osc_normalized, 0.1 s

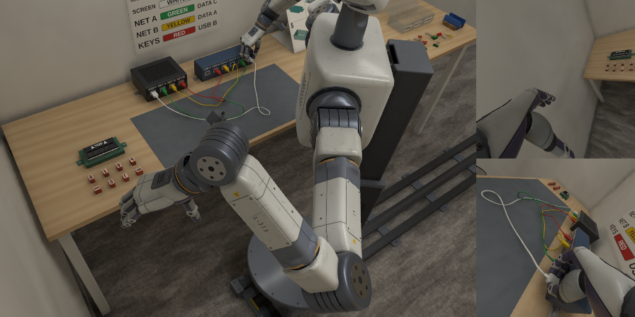R 305 -649 50, 1 1 -100, 75 66 2, 14, tips 16 32 124, 24 62 125, 6 61 126, -10 43 56, -22 42 51. L 396 483 479, 0 0 -100, -100 0 0, 96, tips 15 12 123, 21 -106 124, 4 -106 125, -13 -107 122, -28 -104 102. Base. Camera 243 875 1097, 4 -66 -75, -99 -10 4

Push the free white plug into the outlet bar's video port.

[0.000, 0.000, 0.000, 0.000, 0.000, 0.000, 0.99, 0.000, 0.000, 0.000, 0.000, 0.000, 0.000, 0.000, 0.000, 0.000, 0.000, 0.000, 0.000, 0.000, 0.000, 0.000, 0.000, 0.000, 0.000, 0.000, 0.000, 0.000, -1.00, 0.000, 0.000, 0.000, 0.000, 0.000, 0.000, 0.000, 0.000, 0.000, 0.000, 0.000, 0.000, 0.000, 0.000, 0.000, 0.000, 0.000, 0.000]
